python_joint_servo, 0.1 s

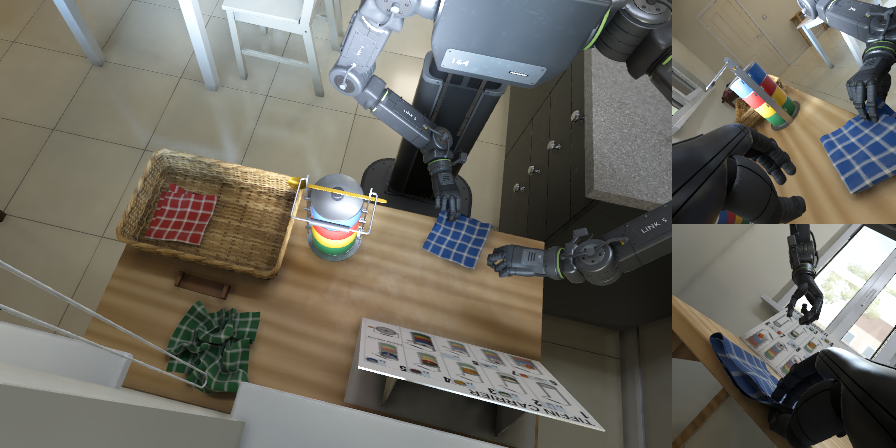R joints -10 20 -74 89 -97 -55 110, 256 40 5, 63 23 -74, 70 25 67, 6, tips 14 33 102, 20 52 104, 5 51 104, -8 34 49, -18 34 44. L joints 90 48 -129 100 -34 31 88, 423 138 142, -1 -14 -99, 10 98 -14, 20, tips 13 -23 105, 20 -56 105, 5 -56 105, -8 -34 56, -18 -33 50. Torso joints 775. Base. Camera 841 -185 1069, -42 -5 -91, -22 97 4
right.servo_j([-0.179, 0.350, -1.293, 1.558, -1.696, -0.968, 1.925])
right.gripper.move(0.006)
right.move_thumb(0.014, 0.033, 0.102)
right.move_index(0.020, 0.052, 0.104)
right.move_middle(0.005, 0.051, 0.104)
right.move_ring(-0.008, 0.034, 0.049)
right.move_little(-0.018, 0.034, 0.044)
left.servo_j([1.571, 0.840, -2.249, 1.745, -0.589, 0.547, 1.528])
left.gripper.move(0.020)
left.move_thumb(0.013, -0.023, 0.105)
left.move_index(0.020, -0.056, 0.105)
left.move_middle(0.005, -0.056, 0.105)
left.move_ring(-0.008, -0.034, 0.056)
left.move_little(-0.018, -0.033, 0.050)
torso.move(0.775)
base.move(0.000, 0.000, 0.000)

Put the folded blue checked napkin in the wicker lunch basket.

right.servo_j([-0.177, 0.349, -1.289, 1.564, -1.690, -0.963, 1.916])
right.gripper.move(0.001)
right.move_thumb(0.014, 0.036, 0.102)
right.move_index(0.019, 0.049, 0.104)
right.move_middle(0.005, 0.048, 0.104)
right.move_ring(-0.008, 0.034, 0.048)
left.move_thumb(0.013, -0.024, 0.104)
left.move_ring(-0.008, -0.033, 0.056)
